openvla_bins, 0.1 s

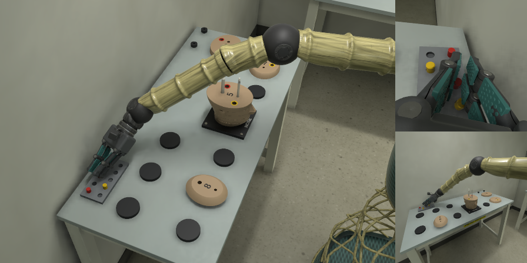R -316 121 1372, -58 82 -4, -74 -50 46, 12. Base. Camera 1932, 0 -68 -73

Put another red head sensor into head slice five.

129 123 124 128 128 128 0 128 128 128
